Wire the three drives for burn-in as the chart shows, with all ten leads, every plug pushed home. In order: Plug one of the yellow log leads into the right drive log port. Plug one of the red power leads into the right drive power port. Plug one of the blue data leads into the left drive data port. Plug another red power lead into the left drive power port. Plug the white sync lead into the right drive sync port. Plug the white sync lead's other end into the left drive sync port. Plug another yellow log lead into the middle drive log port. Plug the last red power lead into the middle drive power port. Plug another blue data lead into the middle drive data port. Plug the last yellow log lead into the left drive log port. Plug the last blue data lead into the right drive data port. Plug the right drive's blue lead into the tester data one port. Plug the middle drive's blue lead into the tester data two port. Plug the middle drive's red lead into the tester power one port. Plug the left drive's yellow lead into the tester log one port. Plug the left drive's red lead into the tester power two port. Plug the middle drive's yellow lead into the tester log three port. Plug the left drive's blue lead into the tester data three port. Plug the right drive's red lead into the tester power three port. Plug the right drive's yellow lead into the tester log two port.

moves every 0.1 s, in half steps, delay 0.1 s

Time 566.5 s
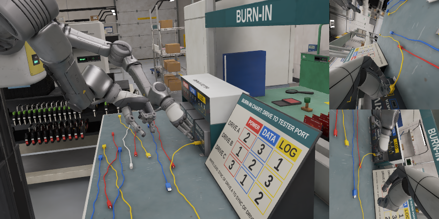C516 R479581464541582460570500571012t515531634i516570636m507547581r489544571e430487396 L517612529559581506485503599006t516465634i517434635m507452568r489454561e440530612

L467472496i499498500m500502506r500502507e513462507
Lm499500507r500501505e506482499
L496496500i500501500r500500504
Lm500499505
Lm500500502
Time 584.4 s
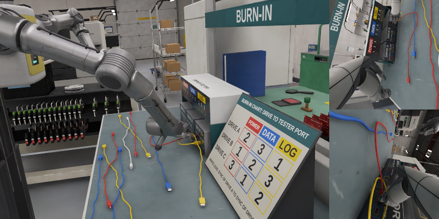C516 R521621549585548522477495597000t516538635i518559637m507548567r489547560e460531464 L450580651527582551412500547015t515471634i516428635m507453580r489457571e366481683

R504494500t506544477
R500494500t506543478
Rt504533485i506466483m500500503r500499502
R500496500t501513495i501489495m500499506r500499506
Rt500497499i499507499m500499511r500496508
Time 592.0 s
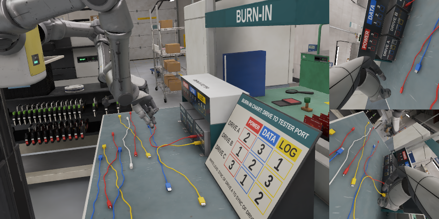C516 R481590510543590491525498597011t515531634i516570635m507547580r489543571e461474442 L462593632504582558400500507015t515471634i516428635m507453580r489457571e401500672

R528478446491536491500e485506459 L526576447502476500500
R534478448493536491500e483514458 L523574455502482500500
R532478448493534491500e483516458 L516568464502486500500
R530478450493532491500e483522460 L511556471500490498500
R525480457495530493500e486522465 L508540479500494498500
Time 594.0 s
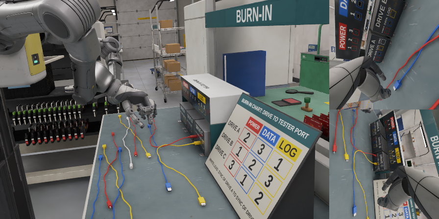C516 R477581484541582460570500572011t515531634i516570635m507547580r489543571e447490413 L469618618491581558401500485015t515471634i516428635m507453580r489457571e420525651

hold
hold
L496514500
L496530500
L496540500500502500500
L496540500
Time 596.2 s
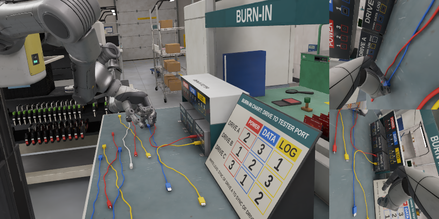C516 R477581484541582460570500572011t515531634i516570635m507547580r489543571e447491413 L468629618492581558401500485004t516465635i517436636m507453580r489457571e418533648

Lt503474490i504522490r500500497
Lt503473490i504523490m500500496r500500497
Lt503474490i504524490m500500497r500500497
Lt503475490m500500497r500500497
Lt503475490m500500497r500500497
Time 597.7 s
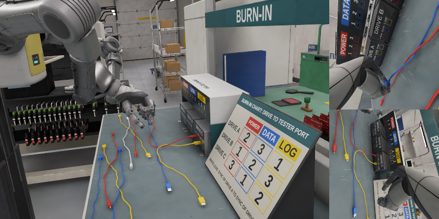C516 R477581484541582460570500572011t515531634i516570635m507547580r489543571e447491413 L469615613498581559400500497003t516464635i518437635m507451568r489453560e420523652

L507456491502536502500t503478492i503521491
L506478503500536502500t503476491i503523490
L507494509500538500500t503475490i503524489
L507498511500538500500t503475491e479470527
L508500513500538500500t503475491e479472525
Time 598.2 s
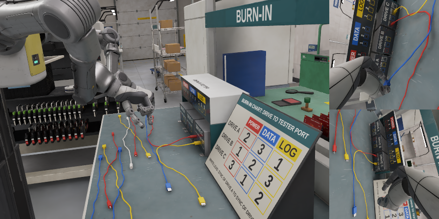C516 R477581484541582460570500572011t515531634i516570635m507547580r489543571e447491413 L472604611516580557404499529003t516463634i519437635m507451568r489453560e417512658

L507500511500538500500t503475491e479470525
L507500511500538502500t504475490e475476525
L507498511498538502500e473476525
L508500513498538500500e473482523
L508500513498540500500
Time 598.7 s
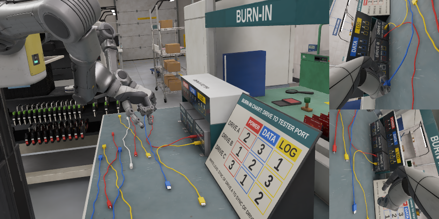C516 R477581484541582460570500572011t515531634i516570635m507547580r489543571e447491413 L475604613534580549420498559002t516463634i521437636m507451568r489453560e412505665

L510500513500540502500
L510500513500538502500
L512502513498538500500
L518508512498538500500
L530524515500536502500
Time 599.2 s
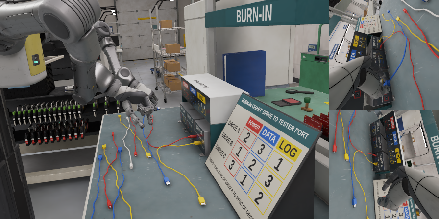C516 R477581485541582460570500572011t515531634i516570635m507547580r489543571e447491412 L479604615549580534445498583002t516463634i521437636m507451568r489453560e404503670

L542540515500534502500
L552556518500532502500
L557564524500528502500t506476491
L557554522500522500500t507476491
L556536516500514498500t507475491
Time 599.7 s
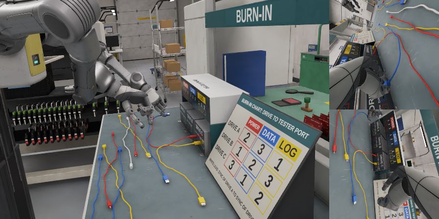C516 R477581485541582460570500572011t515531634i516570635m507547580r489543571e447491412 L492615618556581519473496596002t516463634i521437636m507451568r489453560e394529669

L549516508500506498500t507475490
L539504504t507475490
L524498501t507476491
Lt507483495i499517494
Lt506489497i498511496
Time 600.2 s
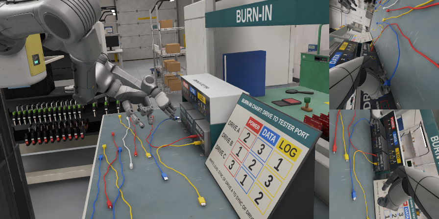C516 R477581485541582460570500572011t515531634i516570635m507547580r489543571e447491413 L503621621557581515479497598002t516463634i521437636m507451568r489453560e397541660

Lt506488497
L498498500t506488497
Lt506487496
L502498502498502500500t506486496i502513496
L504498504498504500500t506486496
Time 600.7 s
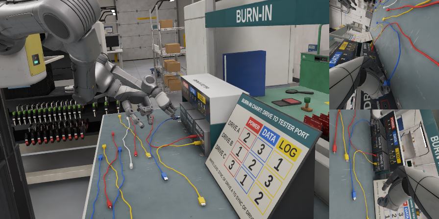C516 R477581485541582460570500572011t515531634i516570635m507547580r489543571e447491413 L504621621557581515479497598003t516463635i517436636m507451567r489453560e398541660

L506498503496506500500t506486496i502514495
L508496503496506498500t506487496
L508498503498504498500t506487496
L508498503500502500500t506487496
L508498499t506486496
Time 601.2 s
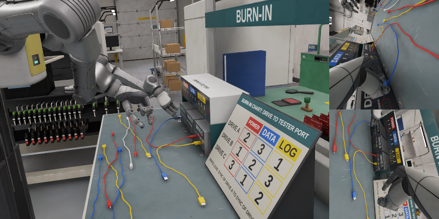C516 R477581485541582460570500572011t515531634i516570635m507547580r489543571e447491412 L506621622558581510483500599003t516463635i517436636m507451567r489453560e399544658

L508498499t506486496
L508496501t506486496
L510496503t506483495i503518494
L510498503t506481493i504521492
Lt506479492i504524490
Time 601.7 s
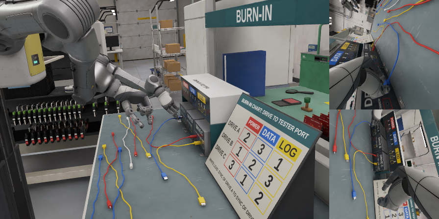C516 R476581484541582460570500572011t515531634i516570635m507547580r489543571e447491413 L507621622557581510484500599002t516462634i517435636m507451567r489453560e400544657

Lt506478491i505528487
Lt506476490i506531486
Lt506475490
L502498504t506475490i506529487
L494498503t506475490
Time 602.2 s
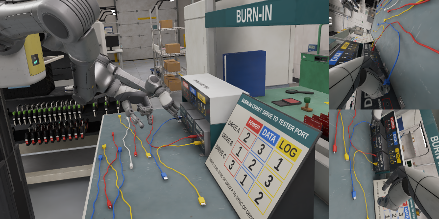C516 R477581484541582460570500572011t515531634i516570635m507547580r489543571e447491413 L507621622557581510484500599001t517461634i517435636m507451567r489453560e401544656

L488498501
L486498500
L483496496t505479492i505526489
L483496496t504488496i503518493
L488496497t504490497i502516494
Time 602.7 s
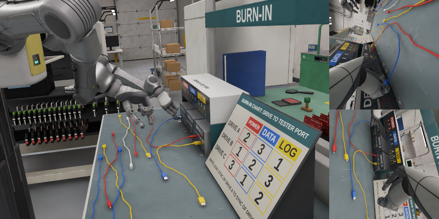C516 R477581485541582460570500572011t515531634i516570635m507547580r489543571e447491412 L505621621558581510484499599002t517461634i517435636m507451567r489453560e398544659

Lt504489497
Lt504487496i502514495
Lt505486496
Lt505486496
Lt505486496
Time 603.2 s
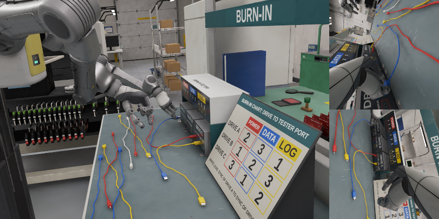C516 R477581485541582460570500572011t515531634i516570635m507547580r489543571e447491413 L504621622558581510484499599003t516464635i517437635m507451567r489453560e397543659

L498498498500500498500t505486496
L504498500497504494500t504486496
L508500499495506493500t504486496
L508500501t504487496
L508498499t504487496
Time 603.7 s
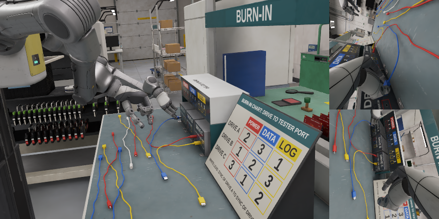C516 R477581485541582460570500572011t515531634i516570635m507547580r489543571e447491412 L506621621561579507486502599003t516464635i517437635m507451567r489453560e397546658

L508496501t504487496
L508496499t504487496
L506498501t504487496
L506498501t504487496
Lt505485495i503516494
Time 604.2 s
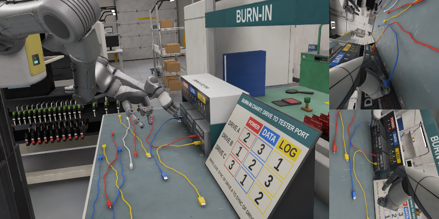C516 R477581485541582460570500572011t515531634i516570635m507547580r489543571e447491413 L508621622561579507486502599003t516463634i517437635m507451567r489453560e399547656

Lt505482494i503519493
Lt505479493i504522491
Lt505476492i504524490
L504498500t506468487i506531485r500501500
L508498499500502498500t507462482i506537479
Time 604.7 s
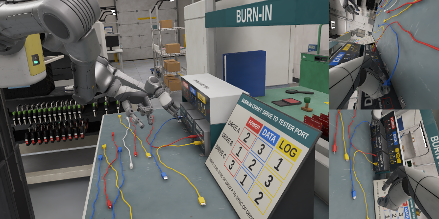C516 R477581485541582460570500572011t515531634i516570635m507547580r489543571e447491413 L508621622561579507486502599002t516463634i521437635m507451567r489453560e399547656

L510498499i503537478
L514498500500504498500i506537479
L514498502498504498500
L519498504
L521498504
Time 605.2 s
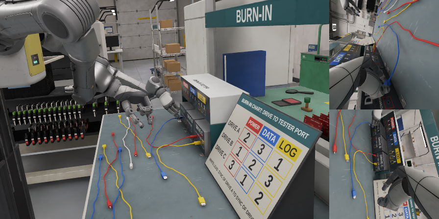C516 R476581485541582460570500572011t515531634i516570635m507547580r489543571e447491413 L509621622561579504489504599002t516463634i518437635m507451567r489454560e400548654

L518498500502496500500t505461481i507536480
L510498497504494500500t505461480
L502498498t505461480
L496498496502498500500t505461480
L494498497t505461481
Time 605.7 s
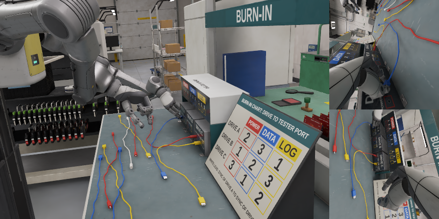C516 R477581485541582460570500572011t515531634i516570635m507547580r489543571e447491413 L510621622561579507486502599002t516463634i518437635m507451567r489454560e401548654

L492498497t505461480
Lt505461480
Lt504464483i506533483r500499500
Lt505461481i507535481
Lt505461480i507536480
Lt503473489i504525489
Lt501494498i501506498
L492494497t500501500i500499500
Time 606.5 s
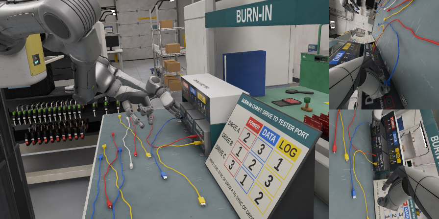C516 R477581485541582460570500572011t515531634i516570635m507547580r489543571e447491412 L510621622561579507486502599002t516463634i518437635m507451567r489453560e400547655

L483480496
L471466495t500500499i500499500
L457452493
L451450492t499504500i499496500m500501503r500502503
L455454493t499505500i499495500m500501505r500501505
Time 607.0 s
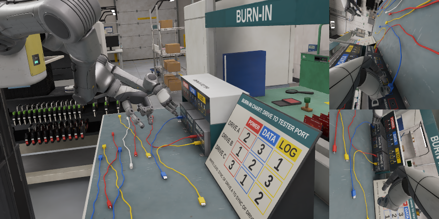C516 R477581485541582460570500572011t515531634i516570635m507547580r489543571e447491412 L505615621561579508486501599004t516464634i518436635m507451567r489453560e396542661

L465466494m500501509r500501506
L481482496r500501506
Lr500501505
Lm500500502r500502504
Lt500500501m500500502r500501503
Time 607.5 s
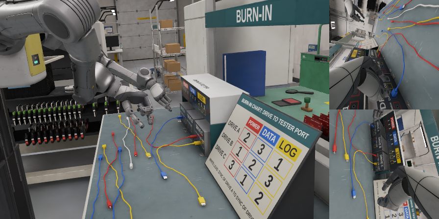C516 R477581485541582460570500572011t515531634i516570635m507547580r489543571e447491413 L498608620561579507486502599011t515469634i517430636m507453577r489455569e391536667

Lm500500502r500501502
Lt500499500m500500502
L498496498m500500502
L500496498
hold
hold
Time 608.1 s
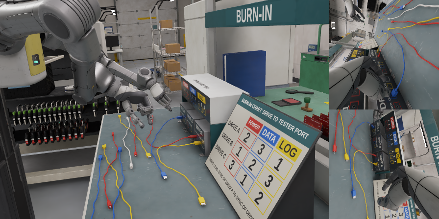C516 R477581485541582460570500572011t515531634i516570635m507547580r489543571e447491413 L498608620561579507486502599010t515468634i517430635m507453580r489457571e391535667

L478494505500494500500t500501500i500499500
L455490513500488498500
L432484524500480498500
L417480532500474498500i499500500
L414480540500470498500
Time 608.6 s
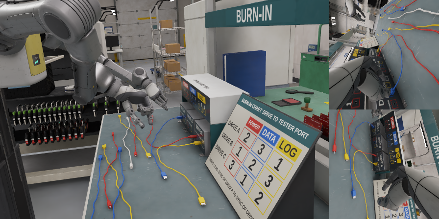C516 R477581485541582460570500572011t515531634i516570635m507547580r489543571e447491412 L488606624560578514475502597012t515469634i517430636m507453580r489457571e381528675

L417486548500466498500
L430492555500464498500
L442496557500462498500
L451498560500462498500
L455498562502462498500
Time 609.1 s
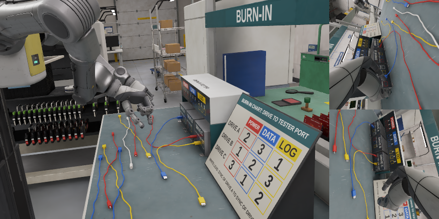C516 R477581485541582460570500572011t515531634i516570635m507547580r489543571e447491413 L470603637555578530449503586012t515469634i516430636m507453580r489457571e371515681

L455502562502462498500
L457502561502462498500
L457500561502464498500
L459500563502462496500
L459500561502462496500
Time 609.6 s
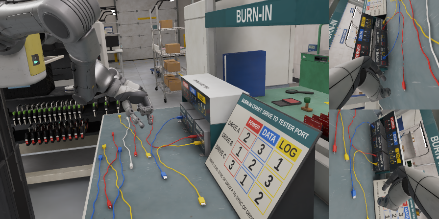C516 R477581485541582460570500572011t515531634i516570635m507547580r489543571e447491413 L459604654543577548423504564012t515469634i516430636m507453580r489457571e363509683

L459500563502462498500
L459502561502462498500e490492501
L459504559502462498500
L460512557502462498500
L462524553502462498500
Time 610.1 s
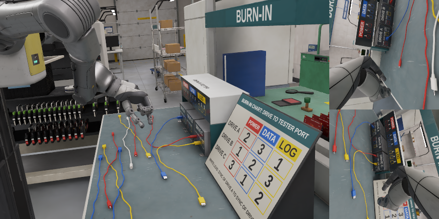C516 R477581485541582460570500572011t515531634i516570635m507547580r489543571e447491413 L447604672526576560406506534012t515469634i516430636m507453580r489457571e357506684

L465536546502464498500
R498498498 L466542540502466498500
L471544532502468498500
L477540523502474500500
L484532516502480500500
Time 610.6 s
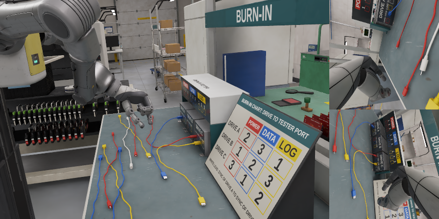C516 R477581485541582460570500572011t515531634i516570635m507547580r489543571e447491413 L438614684508575565400508502012t515469634i516430636m507453580r489457571e356513683

L487522510502486500500
L493510505502492500500
L498502498
hold
hold
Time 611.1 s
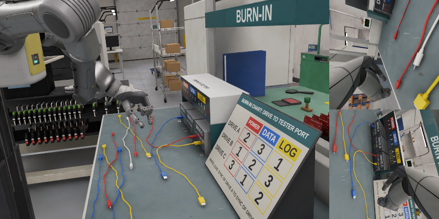C516 R477581485541582460570500572011t515531634i516570635m507547580r489543571e447491413 L435619687500575566401508491012t515469634i516430636m507453580r489457571e357519682

hold
hold
L500498498
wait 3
L500510496512500501500e517522494
L499520494527500503500e528548485
L501526492535500504500e530562478
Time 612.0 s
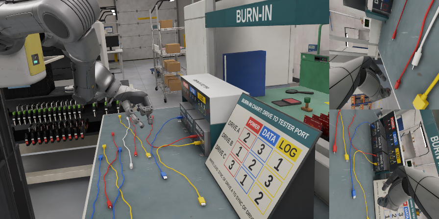C516 R476581485541582460570500572011t515531634i516570635m507547580r489543571e447491413 L435621687500571571401508492012t515469634i516430636m507453580r489457571e358520682

L499528490535500506500e527564475
L499532490531502506500e527562473
L499532492527502503500e523558473
L498530496516500502500
L498524496
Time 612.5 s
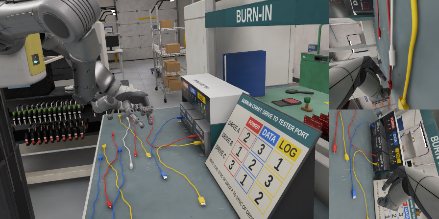C516 R477581485541582460570500572011t515531634i516570635m507547580r489543571e447491413 L435628686498549587400506495012t515469634i516430636m507453580r489457571e364535676

L498512498
hold
Lt500497500i500504500
Lt501496500i501505500
Li501506500
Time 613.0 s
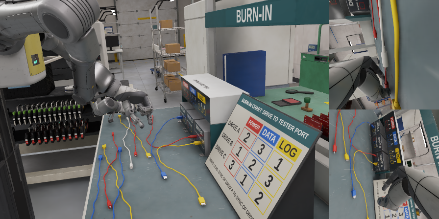C516 R477581484541582460570500572011t515531634i516570635m507547580r489543571e447491413 L435630686498548588400505494010t515469634i516431636m507453580r489457571e365539674

Lt501495500i501506500
Lt501495500i501505500
Lt501494500i500506500
Lt501493500i500506500
L500504500t501492500i500506500
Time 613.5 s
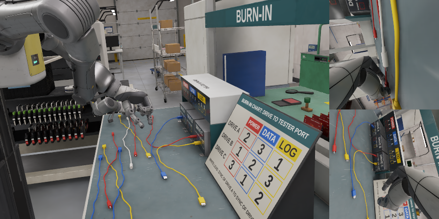C516 R477581484541582460570500572011t515531634i516570635m507547580r489543571e447491413 L435630686497548588400505494005t516467635i517439636m507453580r489457571e365539674

Lt501494499i501503499
Lt502488496i502509496m500500499r500500499
Lt502481493i502514494m500500496r500500497
Lt503476492i503515493
Lt503476493m500500496r500500497
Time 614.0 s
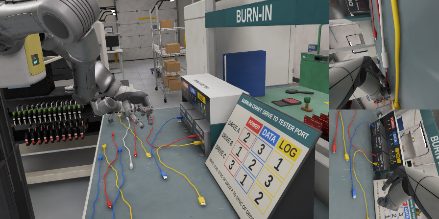C516 R477581484541582460570500572011t515531634i516570635m507547580r489543571e447491413 L435630686497548588400505494003t515468635i518445635m507453578r489456569e366539674

Lt503477493m500500497r500500497
Lt503479493i502515493m500500497r500500497
Lt502479493m500500497r500500497
Lt503480493m500500497r500499497
L498502498t503474490i503521490m500500497r500499497
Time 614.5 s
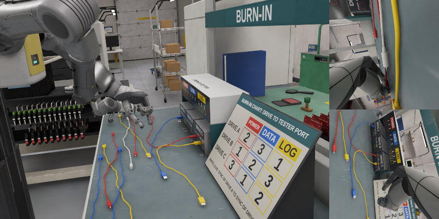C516 R477581484541582460570500572011t515531634i516570635m507547580r489543571e447491413 L435630686498548588400506494001t516465635i519442635m507453573r489456565e365539674

L498494498t503473490i503522490m500500497r500499497
L499478494500504498500t504473490i504523489m500500497
L499458488502508496500t503477492i503520491m500499498r500499498
L497436478502514496500t502484495i502513495m500499498
L498416466501520494500t502486496i501512496r500499499e487440526
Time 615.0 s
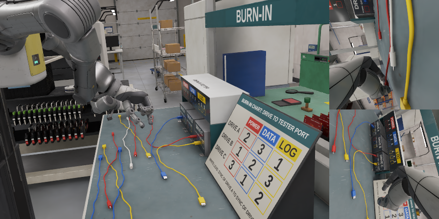C516 R477581485541582460570500572011t515531634i516570635m507547580r489543571e447491413 L436624685502548588400507498001t516464635i520442636m507452569r489455561e364536675

L505412457503526494500t502483495i499515494r500499499
L518422452503532494500t503481494i502518493
L528446446505536493500t503478493i504520491
L536472445505538493500t503476492i504523490
L540490447505540495500t504474490i505525488
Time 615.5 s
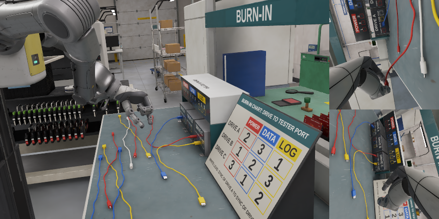C516 R477581485541582460570500572011t515531634i516570635m507547580r489543571e447491413 L441606673528545585404512525002t516464635i517441636m507452568r489454560e361523681

L544496447505540495500t504474490e524498497
L544498447505540495500t504474490e528498497
L544498447505540495500t504474490i505524489
L544498448506540497500t504474490
L544498448506540497500t504474490
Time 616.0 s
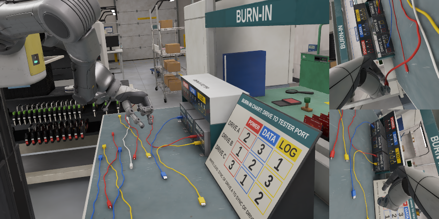C516 R477581485541582460570500572011t515531634i516570635m507547580r489543571e447491413 L454605658558538572419513557001t516464635i518442636m507452568r489454560e366523680

L544500448506540497500t504474490
L544498448505540495500t504474490
L546498448505542495500t504474490e543492493
L547498450506542497500t504474490
L549500450506540499500t504474490
